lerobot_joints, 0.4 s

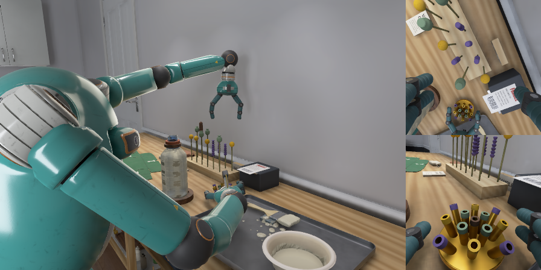R joints 58 14 -58 69 117 -24 4, 472 223 37, 13 97 -22, 98 -10 15, 104, tips 0 -61 146, 12 60 147, -12 60 147. L joints 98 72 -66 58 -87 107 1, 551 450 276, -7 1 -100, 99 -13 -7, 99, tips 0 59 146, 12 -57 147, -12 -57 147. Torso joints 457. Base. Camera 211 -711 447, 20 96 -21, 98 -21 -3
{"right_j1.pos": 57.7, "right_j2.pos": 13.7, "right_j3.pos": -57.5, "right_j4.pos": 69.5, "right_j5.pos": 116.6, "right_j6.pos": -23.5, "right_j7.pos": 3.5, "right_grip.pos": 82, "right_thumb_x.pos": 0.0, "right_thumb_y.pos": -61.2, "right_thumb_z.pos": 145.7, "right_index_x.pos": 11.5, "right_index_y.pos": 59.9, "right_index_z.pos": 146.7, "right_middle_x.pos": -11.5, "right_middle_y.pos": 59.8, "right_middle_z.pos": 146.8, "left_j1.pos": 97.9, "left_j2.pos": 72.2, "left_j3.pos": -65.6, "left_j4.pos": 57.8, "left_j5.pos": -86.5, "left_j6.pos": 106.5, "left_j7.pos": 0.8, "left_grip.pos": 78, "left_thumb_x.pos": 0.0, "left_thumb_y.pos": 59.0, "left_thumb_z.pos": 145.7, "left_index_x.pos": 11.5, "left_index_y.pos": -56.5, "left_index_z.pos": 147.2, "left_middle_x.pos": -11.5, "left_middle_y.pos": -56.8, "left_middle_z.pos": 147.1, "t1.pos": 456.7, "forward.pos": 0.0, "left.pos": 0.0, "turn_left.pos": 0.0}

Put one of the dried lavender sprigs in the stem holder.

{"right_j1.pos": 57.7, "right_j2.pos": 13.7, "right_j3.pos": -57.5, "right_j4.pos": 69.5, "right_j5.pos": 116.6, "right_j6.pos": -23.5, "right_j7.pos": 3.5, "right_grip.pos": 65, "right_thumb_x.pos": 0.0, "right_thumb_y.pos": -44.9, "right_thumb_z.pos": 147.7, "right_index_x.pos": 11.5, "right_index_y.pos": 60.2, "right_index_z.pos": 146.7, "right_middle_x.pos": -11.5, "right_middle_y.pos": 46.7, "right_middle_z.pos": 147.8, "left_j1.pos": 97.8, "left_j2.pos": 72.3, "left_j3.pos": -65.6, "left_j4.pos": 58.0, "left_j5.pos": -86.5, "left_j6.pos": 106.4, "left_j7.pos": 0.9, "left_grip.pos": 78, "left_thumb_x.pos": 0.0, "left_thumb_y.pos": 59.2, "left_thumb_z.pos": 145.6, "left_index_x.pos": 11.5, "left_index_y.pos": -56.9, "left_index_z.pos": 147.1, "left_middle_x.pos": -11.5, "left_middle_y.pos": -57.1, "left_middle_z.pos": 147.1, "t1.pos": 456.7, "forward.pos": 0.0, "left.pos": 0.0, "turn_left.pos": 0.0}
